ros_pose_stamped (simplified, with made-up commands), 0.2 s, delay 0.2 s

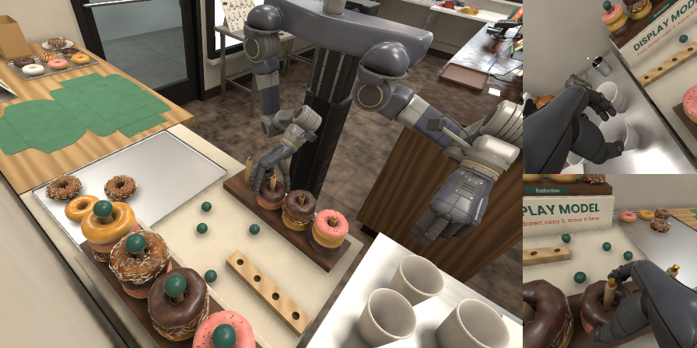R 366 108 81, 31 39 -87, 78 -62 0, 82, tips 15 0 125, 23 99 126, 6 95 125, -10 42 57, -21 42 52. L 375 485 258, 0 0 -100, -100 0 0, 39, tips 15 -20 125, 24 -74 125, 6 -74 125, -10 -40 66, -21 -39 59. Base. Camera 868 415 689, -60 -42 -68, -64 76 9
right_pose: {position: {x: 0.3658, y: 0.1078, z: 0.0813}, orientation: {x: -0.871, y: -0.419, z: -0.232, w: 0.111}}
right_gripper: {position: 0.0821}
right_thumb: {thumb_x: 0.0149, thumb_y: -0.0004, thumb_z: 0.1252}
right_index: {index_x: 0.0232, index_y: 0.0985, index_z: 0.1263}
right_middle: {middle_x: 0.0062, middle_y: 0.0950, middle_z: 0.1252}
right_ring: {ring_x: -0.0097, ring_y: 0.0420, ring_z: 0.0575}
right_little: {little_x: -0.0214, little_y: 0.0415, little_z: 0.0522}
left_pose: {position: {x: 0.3750, y: 0.4849, z: 0.2577}, orientation: {x: 0.705, y: -0.709, z: 0.002, w: 0.001}}
left_gripper: {position: 0.0394}
left_thumb: {thumb_x: 0.0146, thumb_y: -0.0198, thumb_z: 0.1247}
left_index: {index_x: 0.0241, index_y: -0.0739, index_z: 0.1252}
left_middle: {middle_x: 0.0064, middle_y: -0.0744, middle_z: 0.1252}
left_ring: {ring_x: -0.0103, ring_y: -0.0401, ring_z: 0.0657}
left_little: {little_x: -0.0213, little_y: -0.0394, little_z: 0.0592}
base: {forward: 0.0000, left: 0.0000, turn_left: 0.000}

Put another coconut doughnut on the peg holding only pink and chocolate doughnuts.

right_pose: {position: {x: 0.3662, y: 0.1083, z: 0.0915}, orientation: {x: -0.871, y: -0.419, z: -0.232, w: 0.111}}
right_gripper: {position: 0.0960}
right_thumb: {thumb_x: 0.0146, thumb_y: -0.0110, thumb_z: 0.1232}
right_index: {index_x: 0.0233, index_y: 0.1033, index_z: 0.1249}
right_middle: {middle_x: 0.0062, middle_y: 0.1062, middle_z: 0.1252}
right_ring: {ring_x: -0.0097, ring_y: 0.0420, ring_z: 0.0595}
right_little: {little_x: -0.0214, little_y: 0.0395, little_z: 0.0562}
left_pose: {position: {x: 0.3750, y: 0.4849, z: 0.2578}, orientation: {x: 0.705, y: -0.709, z: 0.002, w: 0.001}}
left_gripper: {position: 0.0395}
left_thumb: {thumb_x: 0.0147, thumb_y: -0.0199, thumb_z: 0.1247}
left_index: {index_x: 0.0241, index_y: -0.0740, index_z: 0.1252}
left_middle: {middle_x: 0.0063, middle_y: -0.0744, middle_z: 0.1251}
left_little: {little_x: -0.0217, little_y: -0.0394, little_z: 0.0585}
